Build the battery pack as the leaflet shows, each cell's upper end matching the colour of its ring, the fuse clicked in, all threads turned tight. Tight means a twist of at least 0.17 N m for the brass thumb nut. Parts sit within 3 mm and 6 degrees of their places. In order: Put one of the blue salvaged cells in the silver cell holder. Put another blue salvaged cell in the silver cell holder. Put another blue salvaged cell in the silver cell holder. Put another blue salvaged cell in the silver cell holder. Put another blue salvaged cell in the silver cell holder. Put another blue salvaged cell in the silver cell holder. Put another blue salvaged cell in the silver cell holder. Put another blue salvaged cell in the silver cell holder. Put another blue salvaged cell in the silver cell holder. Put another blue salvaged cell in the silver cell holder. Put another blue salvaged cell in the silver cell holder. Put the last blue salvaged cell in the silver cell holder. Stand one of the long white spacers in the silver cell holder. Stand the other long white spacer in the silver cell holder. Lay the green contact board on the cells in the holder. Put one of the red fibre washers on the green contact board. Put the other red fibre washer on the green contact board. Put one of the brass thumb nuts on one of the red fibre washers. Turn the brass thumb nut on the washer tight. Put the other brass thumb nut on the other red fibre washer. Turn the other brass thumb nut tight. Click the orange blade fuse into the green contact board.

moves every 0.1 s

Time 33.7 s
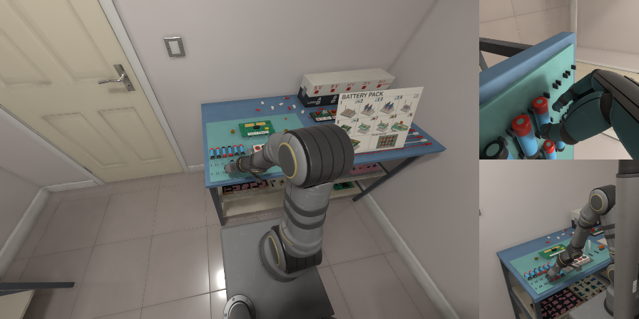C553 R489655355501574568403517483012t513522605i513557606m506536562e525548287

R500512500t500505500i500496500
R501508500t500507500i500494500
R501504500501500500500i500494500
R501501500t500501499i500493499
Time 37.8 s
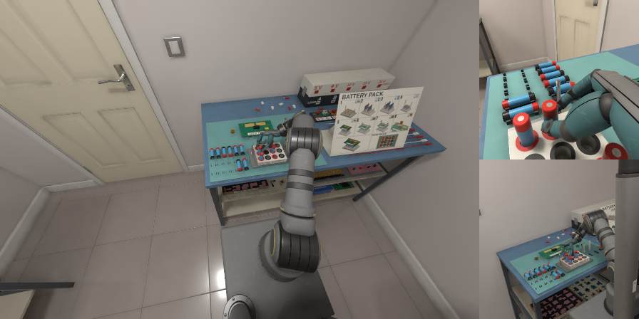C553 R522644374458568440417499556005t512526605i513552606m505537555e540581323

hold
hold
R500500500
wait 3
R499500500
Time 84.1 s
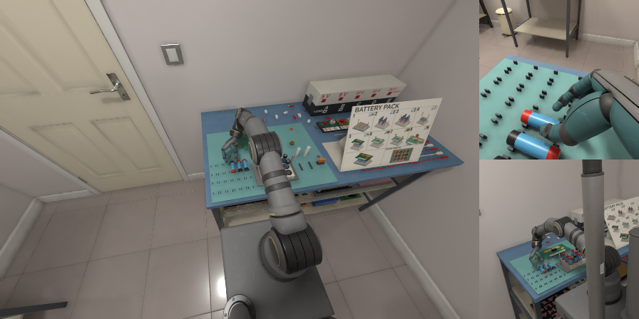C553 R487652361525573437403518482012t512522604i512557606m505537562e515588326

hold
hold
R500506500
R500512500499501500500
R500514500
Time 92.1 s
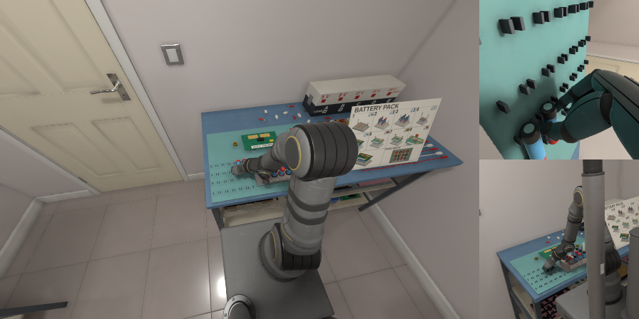C553 R496657355501573568403518482009t512524605i512554607m506537562e528549291

R501502501i501490499
Ri501490499
Ri501490499
Rt501505499i502492497
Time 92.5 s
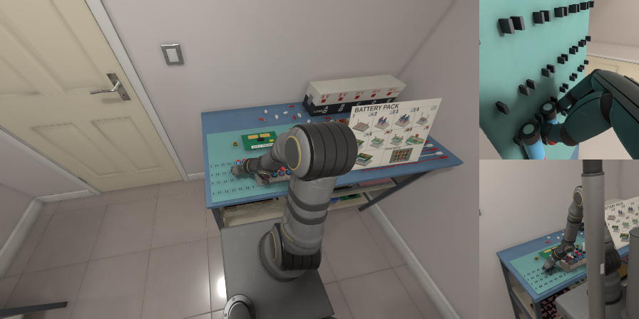C553 R496657355501573568403518482008t512522604i513549607m506537562e528549291

R502498501499501500500t501510498i502489496m500500498
R502491501t501514497i502487495m500500497
R503480501494504503500
R505469501487508507500t501509498i502490497m500500497
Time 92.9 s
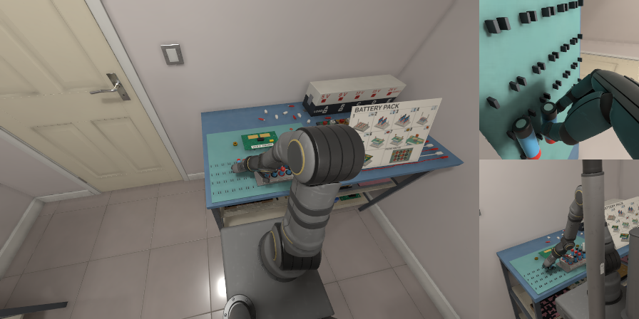C553 R496653355501576565402514485006t512523605i513549606m506537559e529548288

R508463502480513510500t501506499i501493498
R512462502476515511500m500500497
R515463502474516511500t500508498i501491497
R517466502474516511500t501510498i502490497m500500497
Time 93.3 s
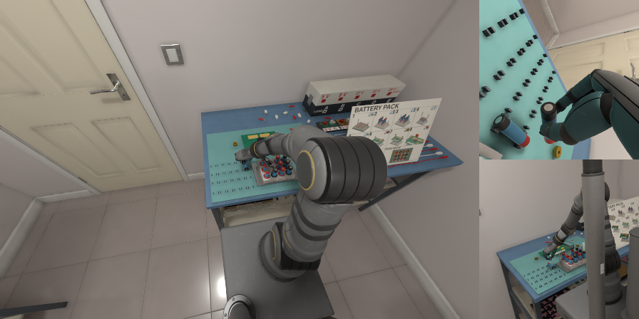C553 R501639355499592539400498501007t513523605i513549606m506537556e530546279

R519469501474516511500t501511497i502489496
R522472501474516512500t501512497i502488496m500500498
R524475501474516512500t501513496i502487495m500501498
R527478501474517512500
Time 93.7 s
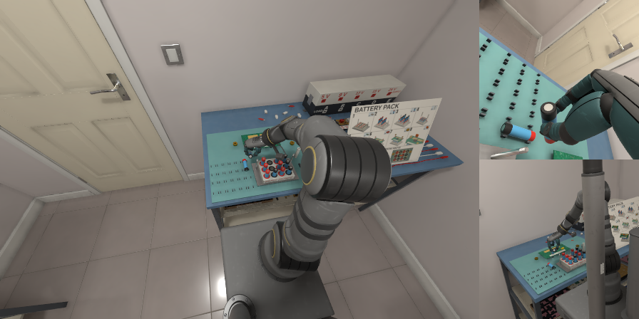C553 R509629354489599508404488524007t513523605i513548606m506538553e531546280

R529482500474516512500
R532486500474516512500
R533489500475516511500
R534491500475516511500t501511497i501489496
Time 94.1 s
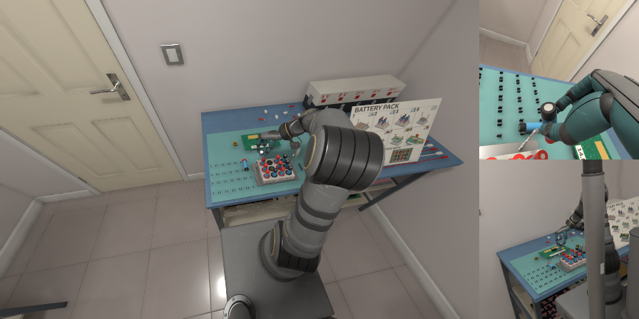C553 R518624353475595483412486546007t512523604i513548606m506538553e534548286

R535496499475516512500t501507499i501493498
R537503499475516512500t501506499i501494498m500499501
R533514499475516512500m500499502
R525526499475516511500t501507498
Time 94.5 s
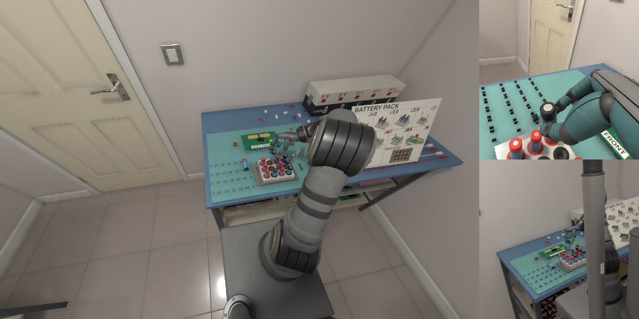C553 R532625352453578459428493569008t513523605i513549606m506537554e540552295

R515534500479513509500m500500502
R507535501487508506500
R502527501t501508498i501493498
R500515500t501509498i502491497
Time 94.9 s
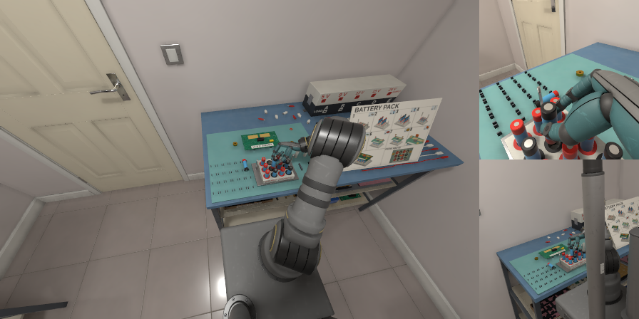C553 R534637351443567452435500576007t513523604i513549606m506537556e545559304

R500505500500500500500t500507499i501493498
R500500500
hold
R500499500500500499500t501507498
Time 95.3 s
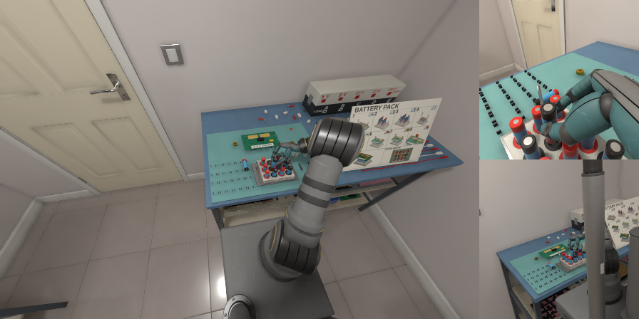C553 R534637351443567452435500576007t512523605i513549606m506537556e545560305

R499501501501500497500
R498503501502500495500
R497507501e500498497
R498510501501500497500
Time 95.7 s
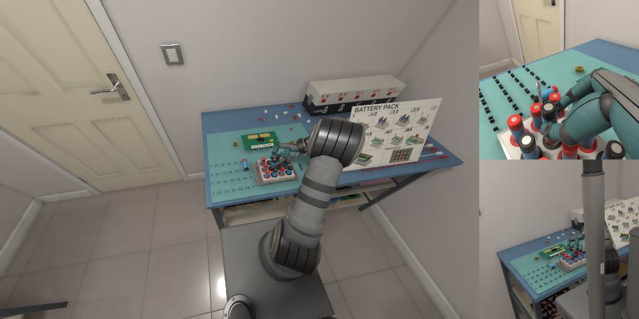C553 R534639352446570453435501576007t512523604i513549606m506537556e544559304

R499509500504497496500
R499507499508495493500
R498505499511493490500
R498504499513492489500
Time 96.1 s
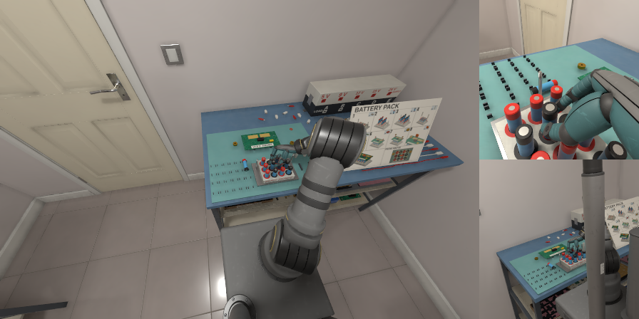C553 R533642352456579458431500572007t512523604i513549606m506537556e543558303

R498503499513491488500
R498503499513491488500
R498503499513491488500
R498503499514491489500
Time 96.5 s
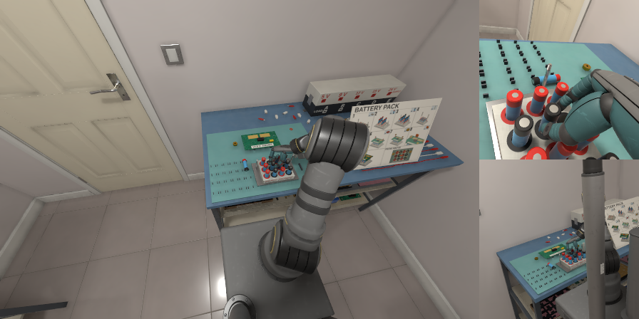C553 R533644351474591469423500563007t512523604i513549606m506537556e540554298

R498504498513492490500
R498505499511493491500
R499504499506496494500
hold
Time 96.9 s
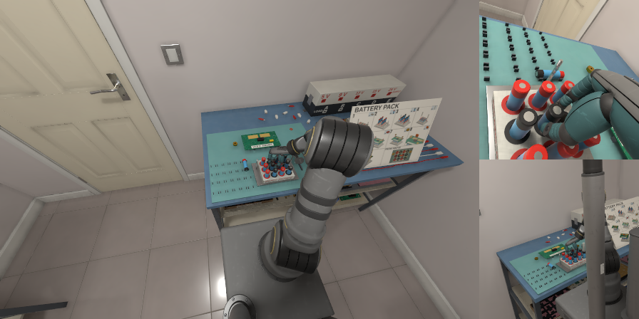C553 R533645351485597479418500557007t513523604i513549606m506537556e538551294

hold
R500501501500500500500
Rt501508498i501491497
Rt501504499i501496499
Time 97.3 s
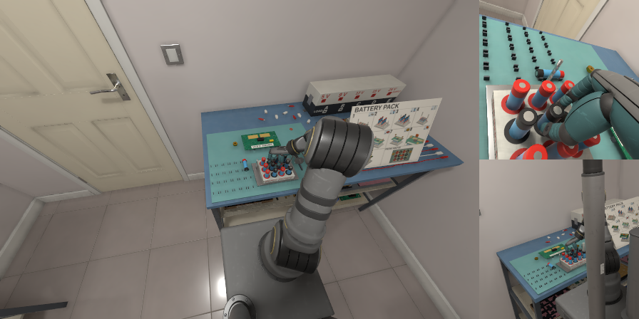C553 R533646351486597479418500557007t513523604i513549606m506537556e538551294

R500500500499500501500t500499500i500501500
hold
R500500500500500500500t500499500i500502500
R500493500t500498500i500502500
